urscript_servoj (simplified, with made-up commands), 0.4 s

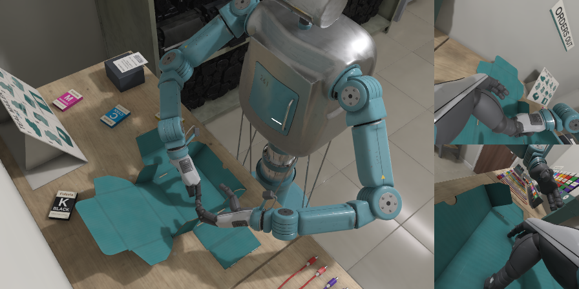R joints 62 15 -70 79 72 -58 -26, 480 38 14, 1 1 -100, 18 98 2, 68, tips 16 -11 122, 16 100 125, 6 43 74. L joints 26 50 -29 101 110 -37 38, 498 161 151, -8 -99 -14, -97 4 26, 65, tips 15 -7 125, 21 -87 125, 5 -87 126. Torso joints 349. Base. Camera 919 648 1169, -42 -48 -77, -79 61 5
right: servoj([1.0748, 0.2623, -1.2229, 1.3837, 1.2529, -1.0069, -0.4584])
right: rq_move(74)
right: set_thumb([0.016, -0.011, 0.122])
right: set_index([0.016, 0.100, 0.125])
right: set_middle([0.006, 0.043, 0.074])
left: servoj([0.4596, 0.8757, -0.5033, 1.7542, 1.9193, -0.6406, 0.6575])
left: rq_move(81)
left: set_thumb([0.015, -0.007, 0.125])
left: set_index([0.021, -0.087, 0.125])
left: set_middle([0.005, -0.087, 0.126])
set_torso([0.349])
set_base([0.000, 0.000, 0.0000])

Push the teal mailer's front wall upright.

right: servoj([1.0608, 0.2616, -1.2316, 1.3603, 1.2436, -0.9980, -0.4640])
right: rq_move(114)
right: set_thumb([0.019, -0.008, 0.122])
right: set_index([0.014, 0.089, 0.127])
left: servoj([0.5233, 0.8116, -0.5223, 1.6500, 1.9154, -0.6851, 0.6233])
left: rq_move(80)
left: set_thumb([0.015, -0.006, 0.125])
set_base([0.000, 0.000, -0.0001])
